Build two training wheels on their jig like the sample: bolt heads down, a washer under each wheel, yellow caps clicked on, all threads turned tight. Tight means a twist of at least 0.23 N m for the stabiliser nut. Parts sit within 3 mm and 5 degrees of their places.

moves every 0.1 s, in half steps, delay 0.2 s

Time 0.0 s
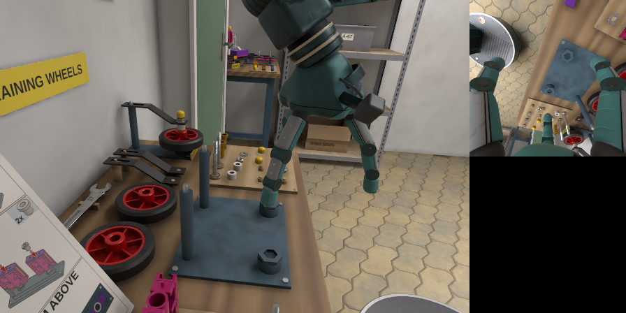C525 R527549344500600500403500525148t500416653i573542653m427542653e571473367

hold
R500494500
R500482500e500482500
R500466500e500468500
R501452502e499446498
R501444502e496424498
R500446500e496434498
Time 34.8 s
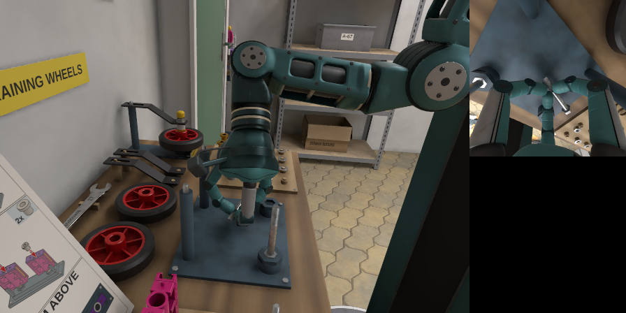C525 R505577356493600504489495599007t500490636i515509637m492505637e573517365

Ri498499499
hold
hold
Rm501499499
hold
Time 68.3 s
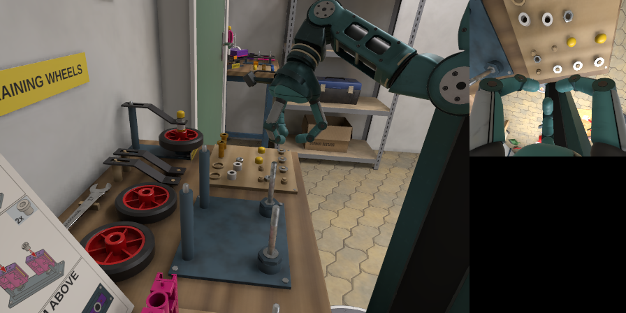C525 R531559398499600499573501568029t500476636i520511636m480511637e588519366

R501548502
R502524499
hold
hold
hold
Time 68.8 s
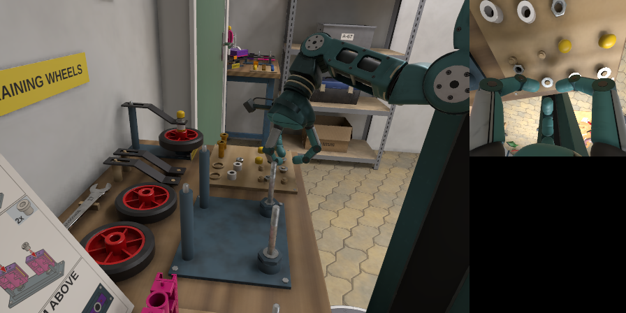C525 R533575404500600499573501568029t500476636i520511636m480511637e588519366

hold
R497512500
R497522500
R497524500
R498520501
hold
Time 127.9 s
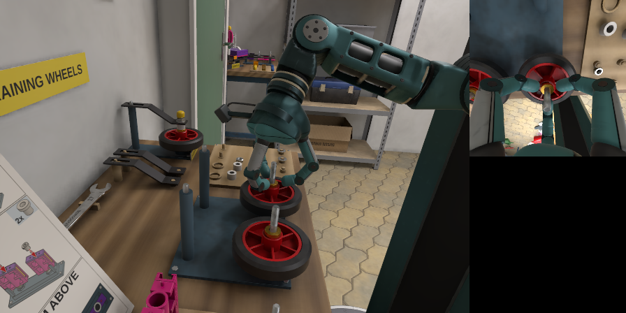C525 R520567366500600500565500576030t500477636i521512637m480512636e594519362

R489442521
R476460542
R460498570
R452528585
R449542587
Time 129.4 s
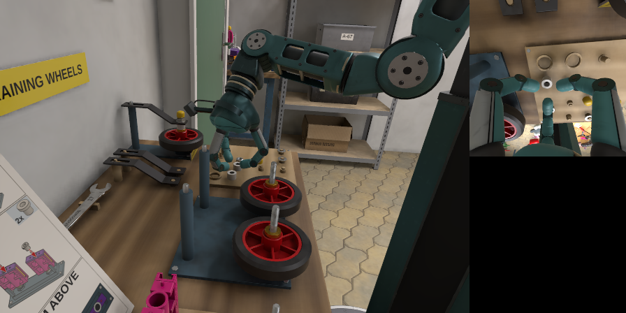C525 R503574396500600500565500576030t500477636i521512637m480512636e571516375

R499516498
R499532498502498499500
R499534498
R500526500
R500516500
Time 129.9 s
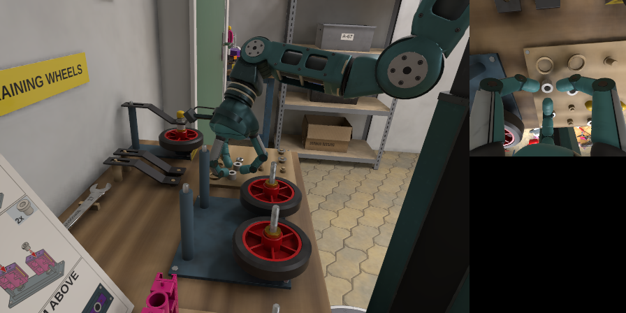C525 R503578395501600500564499577030t500477636i521512637m480512636e571516375

R500506500
hold
hold
Rt500505500i495497499m504498500
hold
Rt500505500m504498500
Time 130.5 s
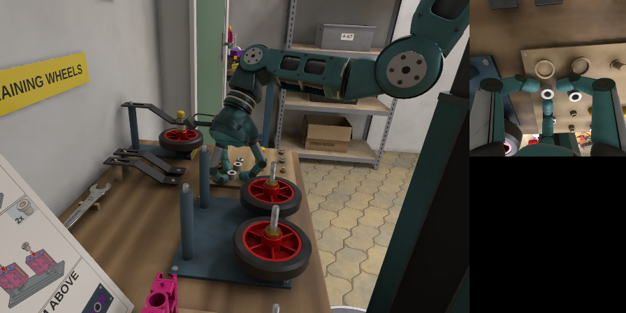C525 R503581395500600500564499577030t500477636i521512637m480512636e570516375

Rt500503500i496498500m504498500
Rt500503500i496498500m504498500
Rt500503500i496498500m504498500
Rt500499499i499500499m501500499
Rt500501498i497498497m503498497
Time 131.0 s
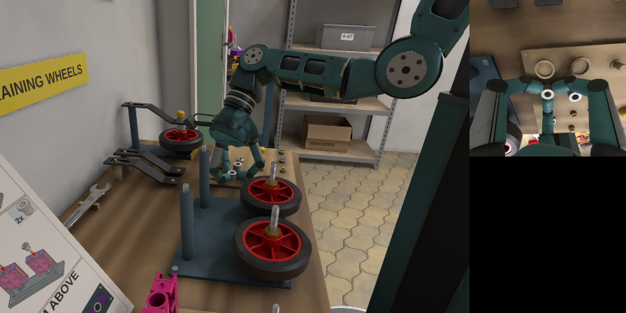C525 R503581395500600500564499577017t500483636i514508637m485509637e570516375

Rt500503497i494497495m506497495
Rt500504498i494496496m506496496
R500492500
R500478500
R500458500
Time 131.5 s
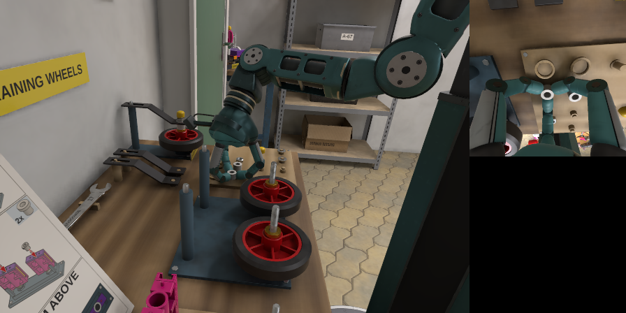C525 R503581395500600500564499577015t500483635i513508635m486508635e570516375

R500440500
R504424489
R506414468
R512422441
R518442415
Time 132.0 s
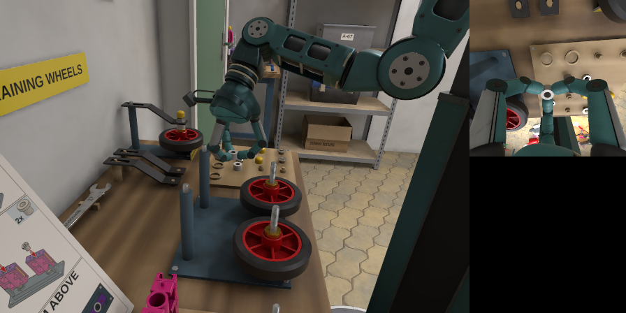C525 R503567394500600501564500577015t500483635i513508635m486508635e571516375

R522460398
R524470388
R524472388
R523474390
R523474390
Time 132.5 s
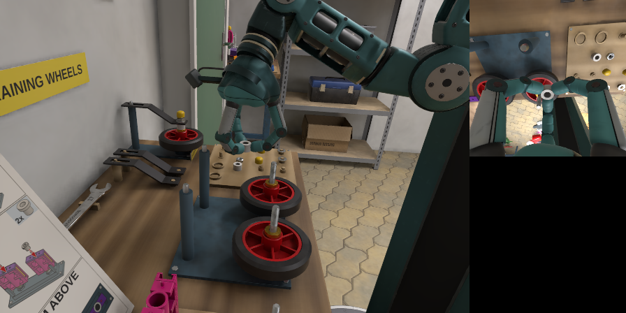C525 R508554370500600501564499577015t500483635i513508635m486508635e578518367

R523476390
R522478395
R520482405
R516496427
R508516458
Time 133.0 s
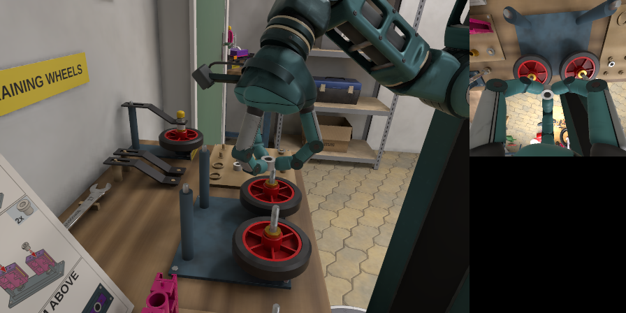C525 R514547342500600501564499577015t500483635i513508635m486508635e584519363

R504524483
R502516496
R500504500498500501500
hold
hold
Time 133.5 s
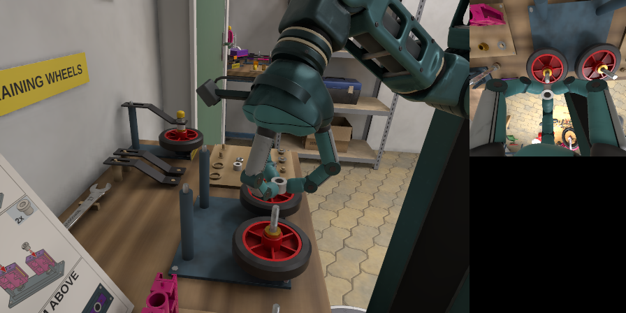C525 R516550334500600501564499577015t500483635i513508635m486508635e586519362

hold
hold
R500500500
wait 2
R502510499i495496497m505496497
R502520499i495496497m505496497
R502526499i495496497m504496497
R501526502i495496497m504496497
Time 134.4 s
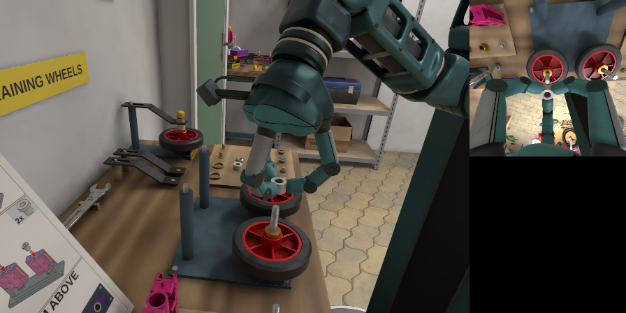C525 R516550334500600500564500577015t500483635i513508635m486508635e586519362

R500520500i496496497m504496497
R500514500i496496497m504496497
R500510500i496496497m504496497
R500510500i496496497m504496497
R500506500i496495497m504496497
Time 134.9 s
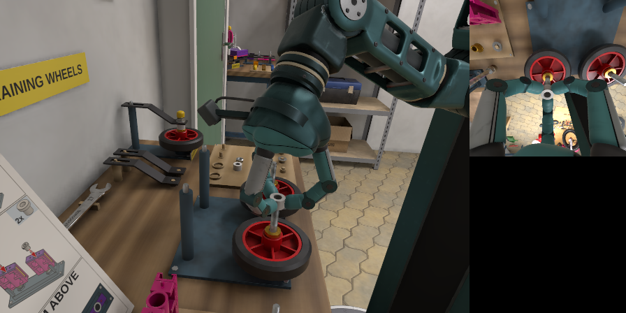C525 R516556334500600500564500577015t500483635i513508636m486508635e588519363

Ri496495497m504496497
R500500500i496495497m504496497
Ri496495497m504495497
R500502500i496495497m504495497
R500514500i496495497m504495497
R500530500i496495497m504495497
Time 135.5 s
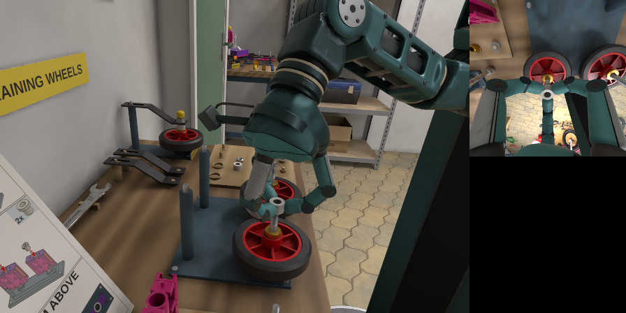C525 R516558334500600500564500577015t500483635i513508636m486508635e589519363

R500536500i496495497m504495497
R500534500i496495497m504495497
R500526500t500504498i496495497m504495497
R501516502i496495497m504495497
Ri496495497m504495497
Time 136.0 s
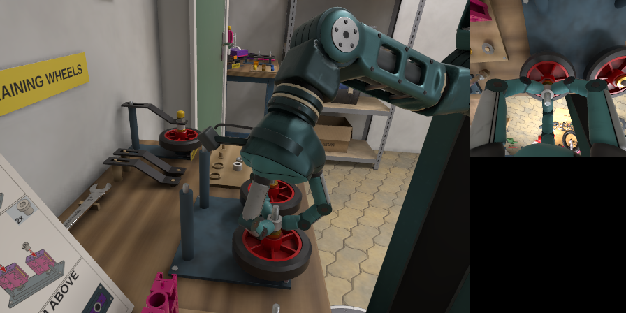C525 R516565334500600500564500577015t500483635i513508636m486508636e590519363

R500502500i496495497m504495497
Ri496495497m504495497
Ri496495497m504495497
Ri496495497m504495497
Ri496495497m504495497
Ri496495497m504495497
Ri496495497m504495497
Ri496495497m504495497
Ri496495497m504495497
Ri496495497m504495497
Ri496495497m504495497
Ri496495497m504495497
Ri496495497m504495497
Ri496495497m504495497
Ri496495497m504495497
Ri496495497m504495497
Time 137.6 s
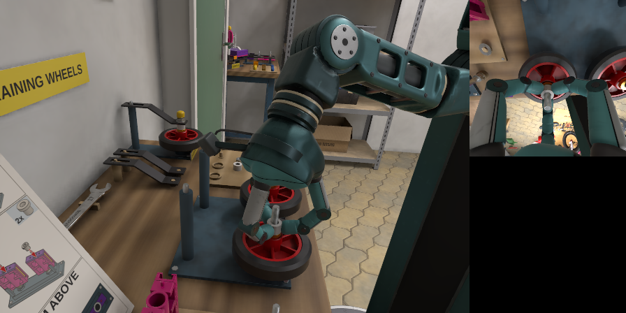C525 R516566334500600500564500577015t500484635i514508636m486508636e591519363

Rt500502499i498498499m502498499
Rt500499500i499500500m501500500
Ri501500500m499500500
Rt500498500i502501500m498501500
Rt500498500i502501500m498501500
Rt500496500i503502500m497502500
Rt500496500i505503500m496502500
hold
Rt500498501
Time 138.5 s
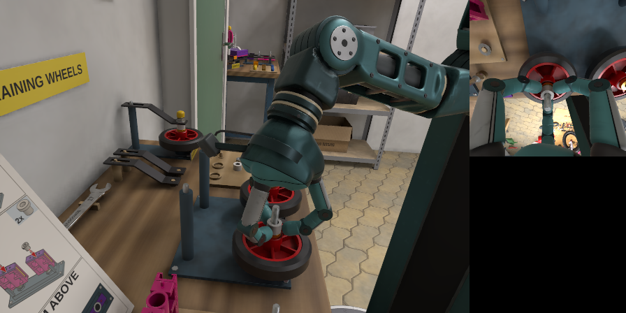C525 R516566334500600500564500577022t500480636i516509636m483510636e591519363

hold
Rm499501501
hold
R500486500
R500466500
R498446510
R497434524
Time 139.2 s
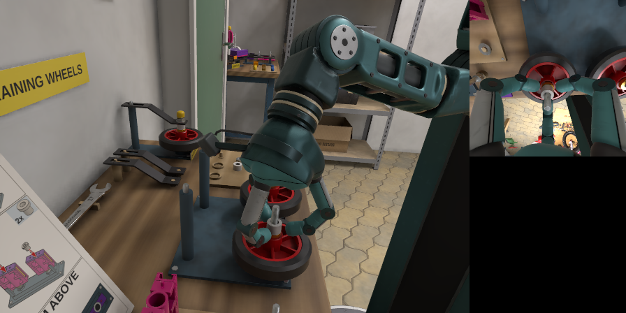C525 R516566334500600500564500577030t500477637i520512636m480512637e591519363

R494444551i500500501
R489468581
R486490603
R484500610
R484504610502502499500
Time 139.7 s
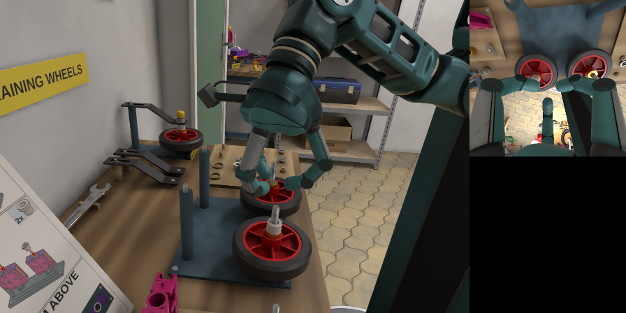C525 R515553344500600500564500577030t500477637i520512637m480512637e588519363

R484506610
R486506608
R486506608
R484506610
R484506610
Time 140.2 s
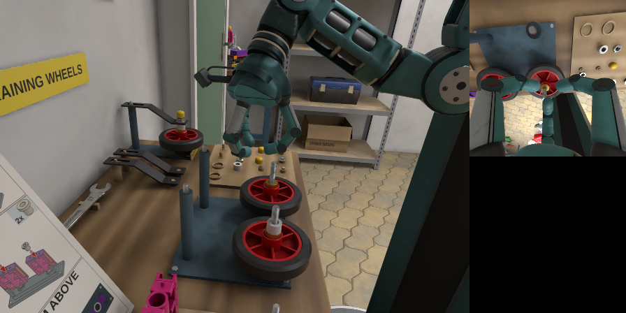C525 R511553372500600500565500576030t500477637i520512637m480512637e581518366

R486516605
R486530600
R491552577
R494572545
R499576517
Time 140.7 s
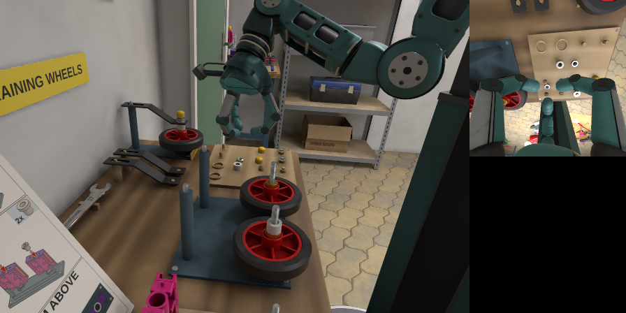C525 R507557400500600500565500576030t500477637i520512637m480512637e571516377

R500566503
R500544500501502502500
R500520497
hold
hold
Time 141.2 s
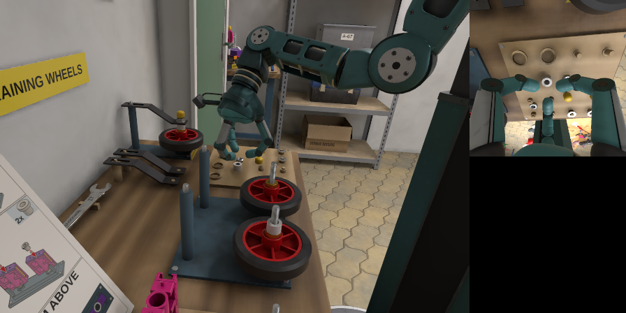C525 R506574406501600500565500576030t500477637i520512637m480512637e570515379

hold
R500502500
R500516500
R499530498
R499532498500498500500
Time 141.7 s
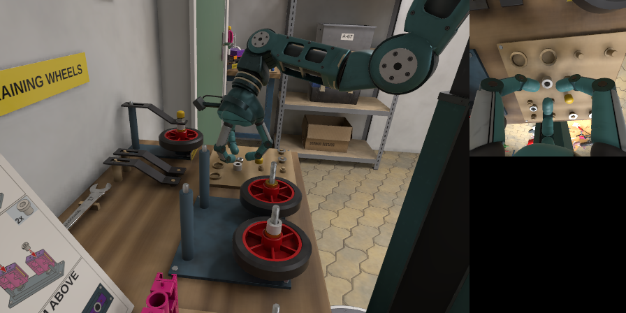C525 R506575406500600500566500576030t500477637i520512637m480512637e570515379

R500528500
R498516501
hold
hold
R502500499
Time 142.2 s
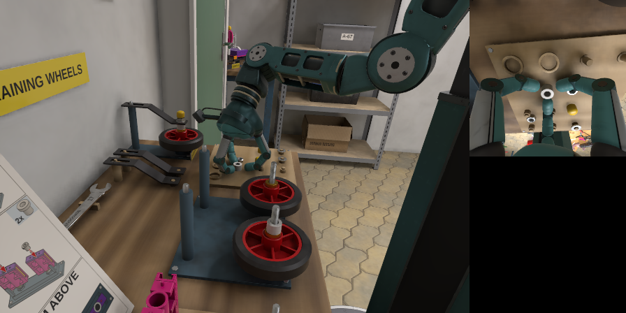C525 R506581406500600500565500576030t500477637i520512637m480512637e569515379

hold
hold
Rt500505500i495497500m505497500
hold
Rt500505500
Rt500504500i495497500m505497500
